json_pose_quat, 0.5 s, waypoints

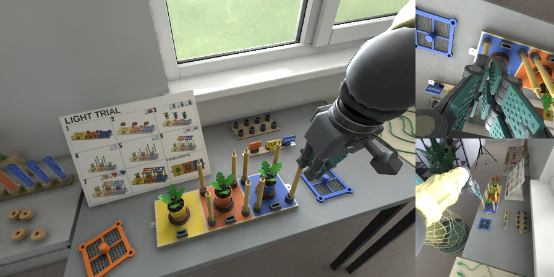R 583 -108 185, 22 -11 -97, 43 90 0, 4. Base. Camera 491 210 517, 61 -44 -66, -64 -77 -8
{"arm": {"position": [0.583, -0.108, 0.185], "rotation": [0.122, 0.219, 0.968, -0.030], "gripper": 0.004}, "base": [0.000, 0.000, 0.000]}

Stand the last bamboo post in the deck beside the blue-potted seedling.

{"arm": {"position": [0.584, -0.108, 0.158], "gripper": 0.000}}
